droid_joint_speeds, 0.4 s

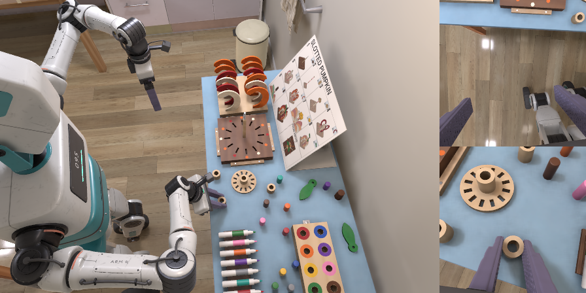R joints 87 21 -119 106 -135 65 -77, 503 -74 24, 50 0 -87, 0 -100 0, 29. L joints 118 64 -94 117 -69 102 -124, 370 280 298, 0 0 -100, 1 -100 0, 128. Torso joints 390. Base. Camera 452 -467 1138, 8 49 -87, 96 -27 -6

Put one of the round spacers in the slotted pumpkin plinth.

[0.12, 0.04, 0.06, 0.10, 0.12, 0.06, -0.05, 1.00, 0.00, 0.00, 0.00, 0.00, 0.00, 0.00, 0.00, 0.00, 0.000, 0.000, 0.000, 0.000]
